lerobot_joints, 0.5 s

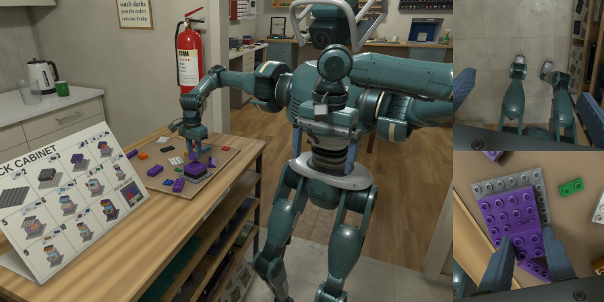R joints 97 108 -106 133 -98 85 23, 248 -419 90, 0 0 -100, 4 -100 0, 30. L joints 118 40 -93 108 -64 98 -110, 393 140 302, 0 0 -100, 0 -100 0, 110. Torso joints 428. Base. Camera 989 372 613, -69 -58 -43, -64 77 -1
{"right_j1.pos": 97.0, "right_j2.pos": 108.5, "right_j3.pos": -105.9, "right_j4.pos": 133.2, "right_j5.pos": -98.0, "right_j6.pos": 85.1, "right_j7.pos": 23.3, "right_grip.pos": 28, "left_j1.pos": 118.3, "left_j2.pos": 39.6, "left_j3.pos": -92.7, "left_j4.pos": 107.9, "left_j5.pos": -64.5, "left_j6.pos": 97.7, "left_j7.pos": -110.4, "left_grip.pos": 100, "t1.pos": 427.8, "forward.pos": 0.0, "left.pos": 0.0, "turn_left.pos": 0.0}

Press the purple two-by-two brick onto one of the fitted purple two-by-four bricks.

{"right_j1.pos": 96.8, "right_j2.pos": 108.4, "right_j3.pos": -108.8, "right_j4.pos": 132.6, "right_j5.pos": -99.7, "right_j6.pos": 82.3, "right_j7.pos": 23.0, "right_grip.pos": 0, "left_j1.pos": 118.4, "left_j2.pos": 39.5, "left_j3.pos": -92.6, "left_j4.pos": 107.7, "left_j5.pos": -64.3, "left_j6.pos": 97.9, "left_j7.pos": -110.4, "left_grip.pos": 100, "t1.pos": 426.2, "forward.pos": 0.0, "left.pos": 0.0, "turn_left.pos": 0.0}
